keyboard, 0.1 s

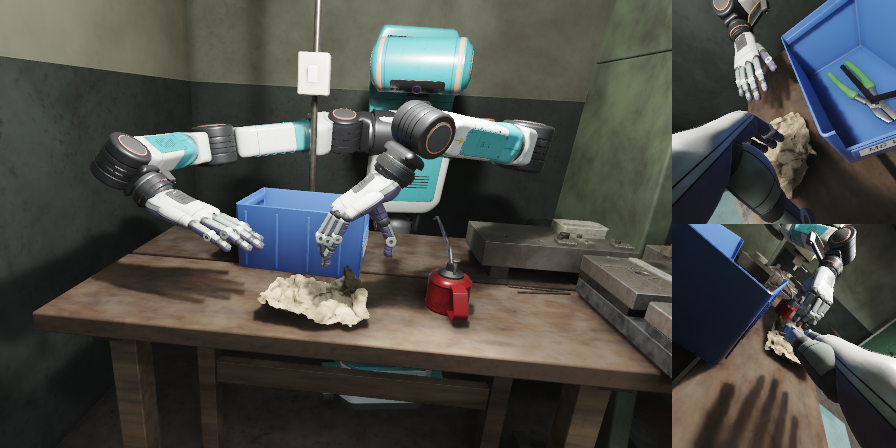R -201 271 634, 24 97 -6, 94 -24 -24, 27, tips 56 104 74, 27 140 92, 5 150 97, -17 141 92, -39 120 81. L 46 233 610, 11 99 2, 99 -11 9, 89, tips 15 5 122, 21 -99 121, 4 -100 123, -13 -101 120, -28 -99 100. Camera 1036, 2 29 96, 100 -5 0

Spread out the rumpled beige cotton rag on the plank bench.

R> d13 f13 s1 k1 q2 l2 x1 index 0 -1 1 L> a1 f6 w3 e1
